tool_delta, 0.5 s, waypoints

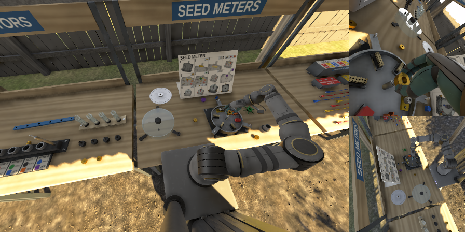R 347 606 404, -3 100 1, -99 -3 16, 24, tips 13 21 104, 20 57 105, 5 57 105. Base. Head -10 58. Camera 702, 0 85 53, 100 0 0

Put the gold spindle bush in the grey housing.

R505499512500500500485t502515496i499493498m500492497 B500500500
